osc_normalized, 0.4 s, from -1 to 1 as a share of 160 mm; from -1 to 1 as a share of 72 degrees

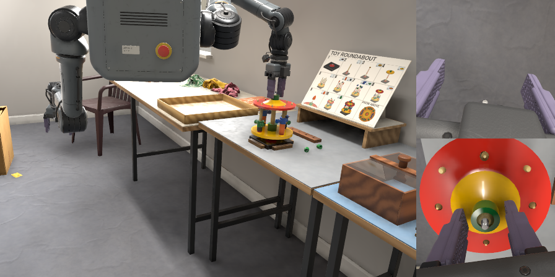R 216 -484 1005, 0 0 -100, 55 -83 0, 45. L 479 454 754, 21 11 -97, 1 -99 -11, 94. Base. Camera -1202 -105 1300, 94 -8 -32, -7 -100 4

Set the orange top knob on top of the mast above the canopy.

[0.322, -0.028, 0.214, 0.032, 0.004, 0.141, 0.04, 0.000, 0.000, 0.000, 0.000, 0.000, 0.000, -1.00, 0.000, 0.000, 0.000]
